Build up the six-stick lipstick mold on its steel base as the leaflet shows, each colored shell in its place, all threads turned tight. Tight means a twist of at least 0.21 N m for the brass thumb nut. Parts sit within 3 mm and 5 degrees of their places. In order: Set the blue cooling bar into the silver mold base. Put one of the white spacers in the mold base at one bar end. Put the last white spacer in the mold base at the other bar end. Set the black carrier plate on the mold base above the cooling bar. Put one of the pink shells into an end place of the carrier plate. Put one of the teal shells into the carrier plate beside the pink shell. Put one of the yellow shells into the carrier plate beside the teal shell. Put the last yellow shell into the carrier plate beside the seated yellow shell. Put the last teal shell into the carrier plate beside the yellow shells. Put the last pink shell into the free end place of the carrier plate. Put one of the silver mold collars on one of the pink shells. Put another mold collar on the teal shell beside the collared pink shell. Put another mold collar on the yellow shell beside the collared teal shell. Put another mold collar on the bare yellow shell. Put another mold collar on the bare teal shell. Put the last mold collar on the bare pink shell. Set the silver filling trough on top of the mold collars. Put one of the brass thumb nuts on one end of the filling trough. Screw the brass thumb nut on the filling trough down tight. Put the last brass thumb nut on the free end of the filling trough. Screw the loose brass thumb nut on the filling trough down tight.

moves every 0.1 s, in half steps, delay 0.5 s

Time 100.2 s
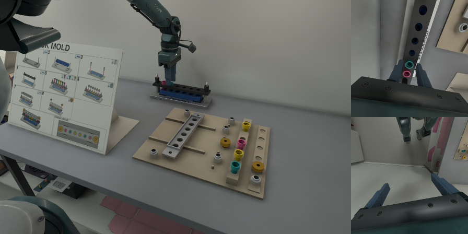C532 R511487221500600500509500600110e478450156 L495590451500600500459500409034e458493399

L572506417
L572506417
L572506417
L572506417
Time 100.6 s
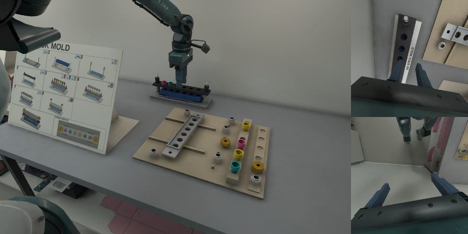C532 R511487221500600500509500600110e478450156 L507588436500600500459500409034e457491399

L572504417
L570504418
L569506421
L566506424e550530487
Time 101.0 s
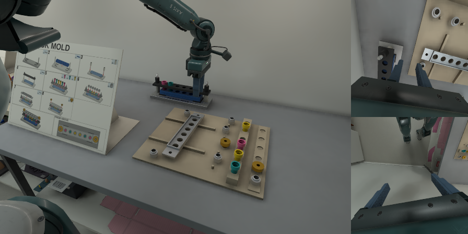C532 R511487221500600500509500600110e478450156 L522589418500600499459499409034e462495399

L558504433
L550502444
L539504454
L530502466
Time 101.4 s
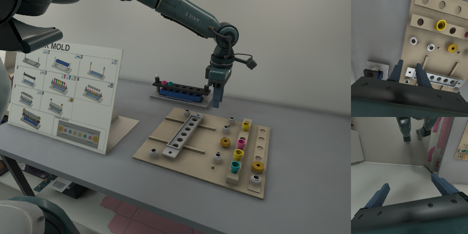C532 R511487221500600500509500600110e478450156 L534590403500600499459499409034e467500398

L521502475
L512500485
L505500493
hold
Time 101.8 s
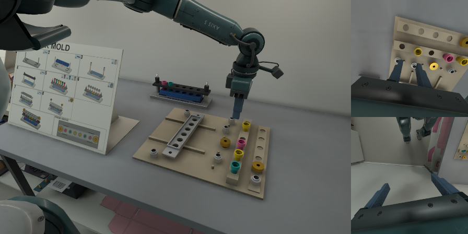C532 R511487221500600500509500600110e478450156 L548591388500600499459499409034e479507394

hold
hold
hold
L500514500
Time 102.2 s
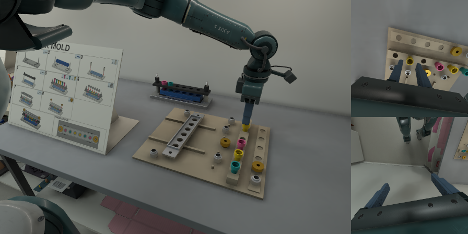C532 R511487221500600500509500600110e478450156 L551591383500600499459499409034e482509393

L500526500
L500530500
L500522500
L500512500
